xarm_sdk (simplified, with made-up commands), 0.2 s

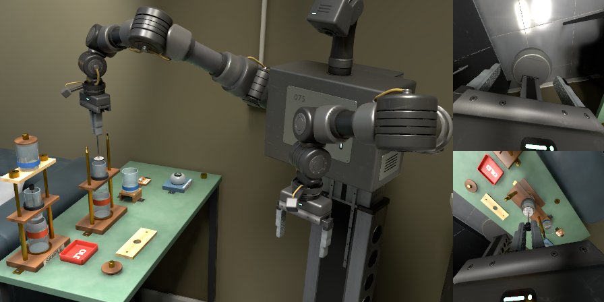R 412 -622 320, 0 0 -100, -8 -100 0, 12. L 364 129 234, 0 0 -100, 0 -100 0, 110. Base. Camera 1233 665 853, -69 -62 -37, -68 73 3
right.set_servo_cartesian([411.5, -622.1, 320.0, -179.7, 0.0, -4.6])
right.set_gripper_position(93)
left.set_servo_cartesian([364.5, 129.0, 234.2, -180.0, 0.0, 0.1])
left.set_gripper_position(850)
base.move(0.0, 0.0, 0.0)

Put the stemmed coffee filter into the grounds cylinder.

right.set_servo_cartesian([411.7, -621.5, 320.6, -179.8, -0.1, -4.6])
right.set_gripper_position(2)
left.set_servo_cartesian([364.5, 129.7, 234.0, -180.0, 0.0, 0.1])
